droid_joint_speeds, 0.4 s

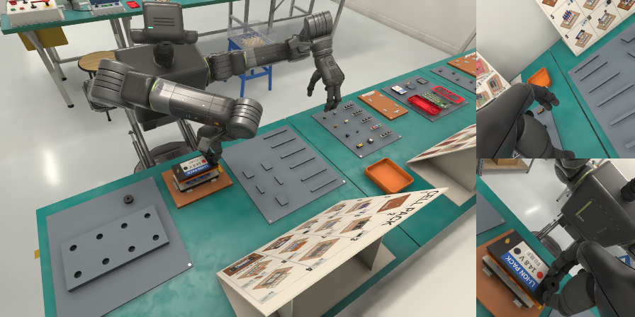R joints 147 -4 -125 58 161 -115 -144, 503 -10 83, 0 0 -100, -97 -25 0, 22, tips 15 28 125, 23 66 126, 6 65 126, -10 40 66, -22 39 60. L joints 137 76 -74 107 89 -95 31, 503 389 147, 0 -1 -100, -100 -1 0, 74, tips 15 -2 124, 24 -91 126, 7 -91 125, -10 -40 66, -21 -39 59. Torso joints 72. Base. Camera 960 -217 639, -55 37 -75, 50 86 5

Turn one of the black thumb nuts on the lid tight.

[-0.25, 0.70, 0.65, 0.51, -0.13, 0.86, 1.98, 0.96, 0.003, 0.022, -0.009, -0.002, -0.014, -0.004, 0.000, -0.005, -0.007, 0.000, 0.000, -0.008, 0.002, 0.000, -0.007, 0.00, 0.00, 0.00, 0.00, 0.00, 0.00, 0.00, 0.23, 0.000, 0.000, 0.000, 0.000, 0.000, 0.000, 0.000, 0.000, 0.000, 0.000, 0.000, 0.000, 0.000, 0.000, 0.000, 0.000, 0.000, 0.000, 0.000]
